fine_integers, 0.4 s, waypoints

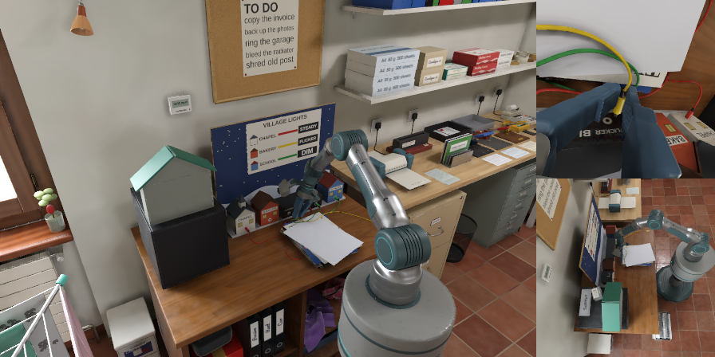R 670 84 64, -7 36 -93, -19 91 37, 10. Base. Camera -660 642 1106, 82 -26 -50, -31 -95 -1
67013,8359,6404,3157,-30414,-5765,960,0,0,0

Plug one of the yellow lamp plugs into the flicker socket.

68558,8632,6254,3185,-30411,-5762,731,12,6,-3
